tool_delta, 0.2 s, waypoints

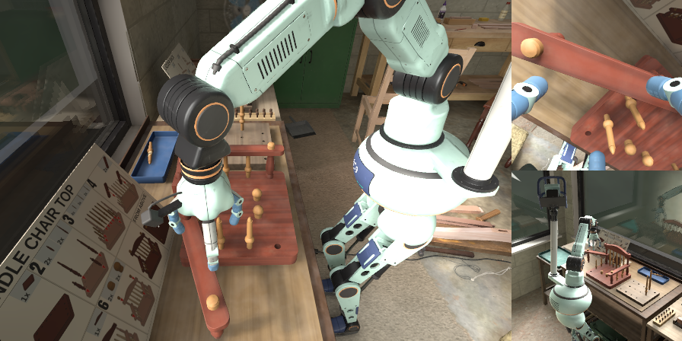R -78 412 344, -2 100 4, -23 -4 97, 100, tips 0 -58 147, 50 29 147, -50 29 147. Base. Camera 633, 1 61 79, 100 -1 0

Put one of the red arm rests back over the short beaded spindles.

R512482495500501529501t500500500i500500500m500500500 B500500500
